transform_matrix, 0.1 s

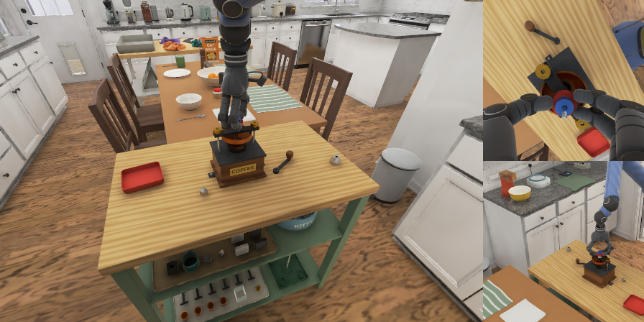R 763 -20 188, 0 0 -100, -93 37 0, 31, tips 0 -28 158, 15 24 160, -15 26 160. Base. Head -3 38. Camera 141 -8 526, 79 -3 -62, -4 -100 0
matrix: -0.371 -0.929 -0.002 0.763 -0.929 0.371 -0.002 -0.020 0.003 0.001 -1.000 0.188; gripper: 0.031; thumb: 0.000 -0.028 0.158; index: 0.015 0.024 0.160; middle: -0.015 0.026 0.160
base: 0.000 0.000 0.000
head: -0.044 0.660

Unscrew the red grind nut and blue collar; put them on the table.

matrix: 0.082 -0.997 -0.002 0.764 -0.997 -0.082 -0.002 -0.017 0.001 0.002 -1.000 0.188; gripper: 0.016; thumb: 0.000 -0.011 0.150; index: 0.015 0.011 0.153; middle: -0.015 0.011 0.154
head: -0.041 0.661
